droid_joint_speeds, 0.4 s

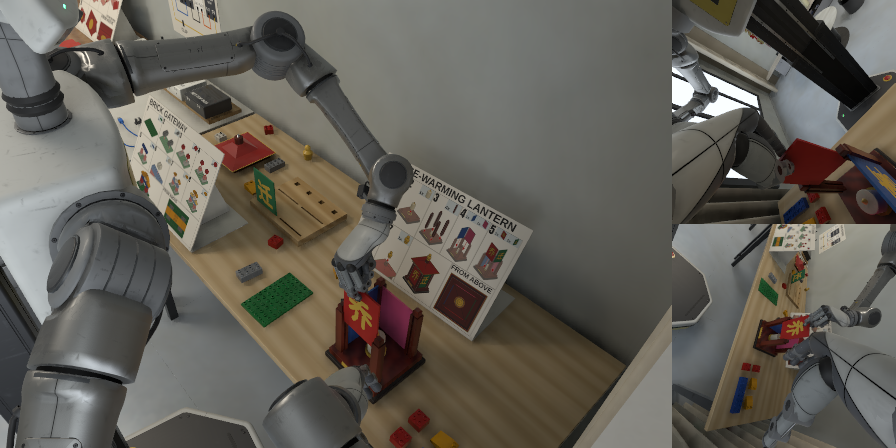R joints -46 54 43 136 -93 65 104, 289 -432 333, 42 -31 -85, 37 92 -15, 104, tips 9 -10 133, 25 112 135, 7 113 135, -11 113 131. L joints 94 15 -113 77 -19 53 38, 451 -174 268, 2 -36 -93, 99 13 -3, 0, tips 18 -44 133, 18 -57 134, 7 -49 68, -11 -46 60. Torso joints 863. Base. Camera 61 -699 1031, 40 63 -67, 85 -53 1

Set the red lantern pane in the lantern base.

[0.00, 0.00, 0.00, 0.00, 0.00, 0.00, 0.00, 0.00, 0.000, 0.000, 0.000, 0.000, 0.000, 0.000, 0.000, 0.000, 0.000, 0.000, 0.000, 0.000, -0.25, -0.16, -0.09, -0.26, -0.06, -0.03, -0.14, 1.00, 0.000, 0.003, 0.000, 0.000, 0.000, 0.000, 0.000, 0.000, 0.000, 0.000, 0.000, 0.000, 0.000, 0.000, 0.000, 0.000]
